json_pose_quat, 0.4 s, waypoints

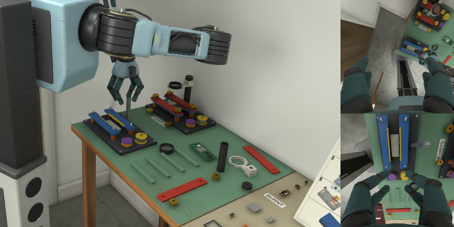R 319 -88 163, 1 -1 -100, 92 -40 1, 32, tips 18 -24 131, 19 24 131, -19 24 131, -19 -25 131. L 397 108 438, 0 0 -100, 0 -100 0, 112, tips 19 66 131, 19 -66 131, -19 -66 131, -19 66 131. Base. Camera -736 -825 759, 79 42 -45, 50 -86 8
{"right": {"position": [0.319, -0.088, 0.163], "rotation": [0.006, 0.837, 0.547, 0.000], "gripper": 0.032, "thumb": [0.018, -0.024, 0.131], "index": [0.019, 0.024, 0.131], "middle": [-0.019, 0.024, 0.131], "ring": [-0.019, -0.025, 0.131]}, "left": {"position": [0.397, 0.108, 0.438], "rotation": [0.001, 1.000, 0.000, -0.001], "gripper": 0.112, "thumb": [0.019, 0.066, 0.131], "index": [0.019, -0.066, 0.131], "middle": [-0.019, -0.066, 0.131], "ring": [-0.019, 0.066, 0.131]}, "base": [0.000, 0.000, 0.000]}

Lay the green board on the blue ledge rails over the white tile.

{"right": {"position": [0.328, -0.265, 0.117], "rotation": [0.002, 0.851, 0.524, -0.001], "thumb": [0.018, -0.024, 0.132], "ring": [-0.019, -0.024, 0.131]}, "left": {"position": [0.397, 0.107, 0.438], "rotation": [0.000, 1.000, 0.000, -0.001]}}
